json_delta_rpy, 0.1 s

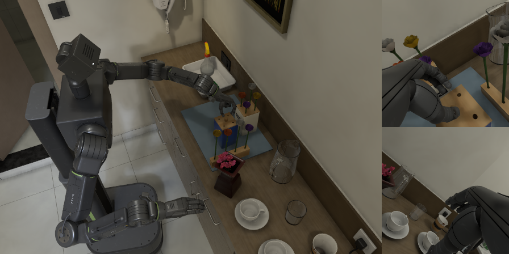R 389 -429 295, 53 5 -85, 84 8 53, 81, tips 13 -10 103, 18 89 104, 3 90 105, -11 90 102, -24 88 86. L 645 63 220, 3 -32 -95, -99 -14 1, 31, tips 12 -18 105, 20 -61 105, 5 -61 105, -8 -34 56, -18 -33 50. Base. Camera 347 -972 1394, 7 64 -76, 99 -16 -4

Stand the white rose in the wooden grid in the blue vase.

{"left": {"position": {"x": 1.9, "y": -7.4, "z": 3.0}, "rotation": {"roll": -3.9, "pitch": -0.8, "yaw": 0.6}}}
